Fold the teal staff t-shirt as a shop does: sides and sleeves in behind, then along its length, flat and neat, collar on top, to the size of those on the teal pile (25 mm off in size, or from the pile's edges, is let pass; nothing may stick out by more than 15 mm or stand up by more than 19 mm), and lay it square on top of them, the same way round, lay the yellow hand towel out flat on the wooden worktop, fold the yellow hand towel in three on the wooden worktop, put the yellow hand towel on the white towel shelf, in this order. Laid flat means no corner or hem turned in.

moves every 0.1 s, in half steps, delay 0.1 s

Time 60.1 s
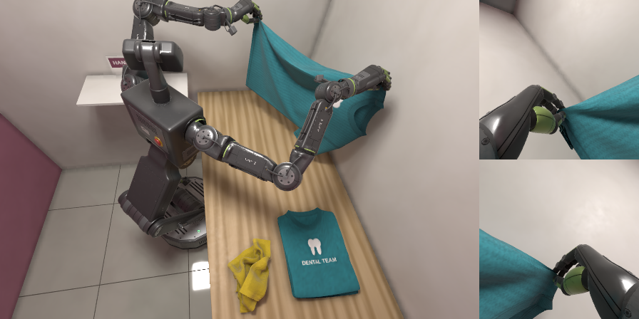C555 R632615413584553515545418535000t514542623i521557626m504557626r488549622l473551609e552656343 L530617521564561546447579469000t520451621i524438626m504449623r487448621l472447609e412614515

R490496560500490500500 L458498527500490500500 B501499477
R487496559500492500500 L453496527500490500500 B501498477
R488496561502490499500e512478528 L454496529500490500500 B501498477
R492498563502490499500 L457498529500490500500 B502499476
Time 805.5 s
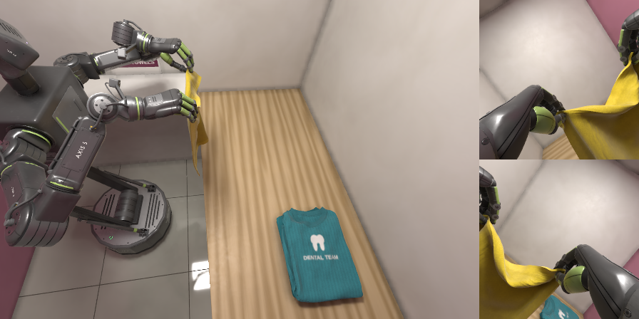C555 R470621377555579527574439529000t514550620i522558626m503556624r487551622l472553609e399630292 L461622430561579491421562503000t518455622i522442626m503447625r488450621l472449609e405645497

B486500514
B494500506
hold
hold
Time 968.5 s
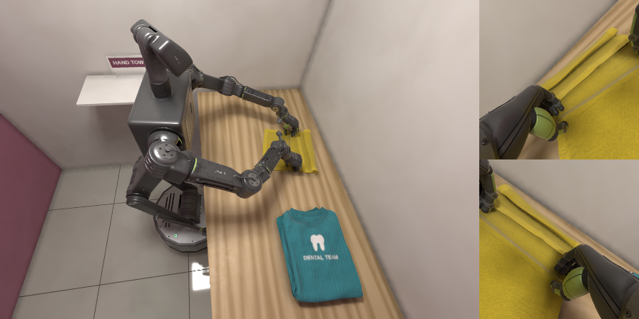C555 R591750416503600505600497502021t515529624i521565625m504565625r487565621l472567609e522686350 L595752473503600494401504514020t515470624i521434625m504436626r488436621l473434609e498695504

Ri501501500 Lt501492498r500506500l500506500
Rt500497501i501500500m500501501r500496500l500496500 Lt500495499i500503500
Rt501508499i500495499m500498500r500495500l500495500 Lt500499500
Rt501516496i499491498m500496499 Lt500502501r500501500l500501500
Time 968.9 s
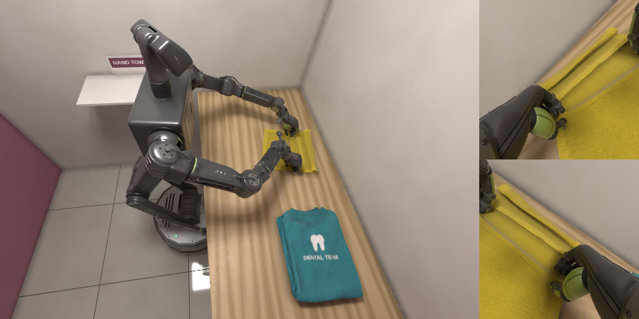C555 R591750416503600505600497502022t515528624i522565625m504565625r487562621l472564610e522686350 L595752473503600494401504514010t516464623i521439625m504439624r488442621l473440609e498695504

Rt502521494i499489497m500494498 Lt500503501r500501500
Rt501514496i500493498r500498500l500498500 Li500499500l500501500
Rt500502499i500497499m500498500 Lr500501500
Rt500499501i500499500r500498500l500498500
Ri500498500
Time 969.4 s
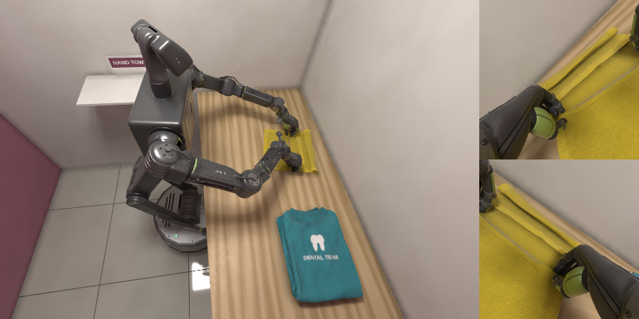C555 R591751416503600505600497502005t516540621i521559624m504561624r487558621l472560609e522686350 L595752473503600494401504514010t516464623i521439625m504439624r488443621l473441609e498695504

Lt499503501i500498501m500499501r500497500l500496500
Rt501509497i500494498m500496499r500499500l500499500 Lt500498500i500501500m500500501r500499500l500499500
Rt501515494i499490497m500494499 L493508500t501487496i500506498m500503499
Rt501514495i499491497r500499500l500499500 Lt502478491i499512496m500506498r500502500l500502500
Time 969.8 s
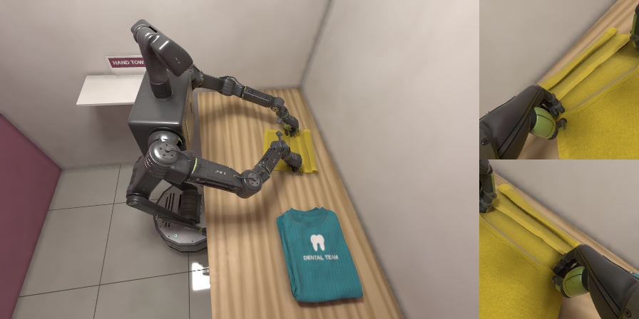C555 R591751416503600505600497502004t516541622i521559624m504560624r487557621l472559609e522686350 L595752473503600494401504514008t516462623i521440624m504439625r488441621l472439609e498695504

Rt501512495m500495499r500499500l500499500 Lt502479491l500502500
Rt503520491i500486495m500492498r500498500l500498500 L496508501t503475487i499515494m501509497
R495508496 Lr500501500
Rt504529484i499480492m501490496 Lt505472484i499519492m501510496r500501500l500501500
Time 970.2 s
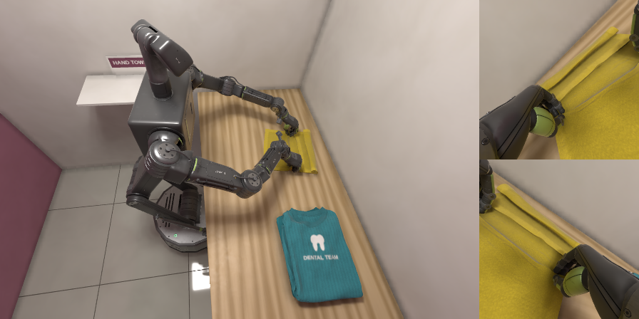C555 R591751416503600505600497502001t516542622i521559625m504558624r487555621l472557609e522686350 L595752473503600494401504514000t516456621i521441624m504442624r488443621l472441609e498695504

Rt505531482i498479491m501490496r500498500l500498500 Lt505470482i499521491m500510496r500502500l500502500
Rt505532481i499477490m501489495 L496510501
Rt506532481 Lt506470482i500522491m500511496r500502500l500502500
R495508496m500489496r500499500 L496508501t506469481
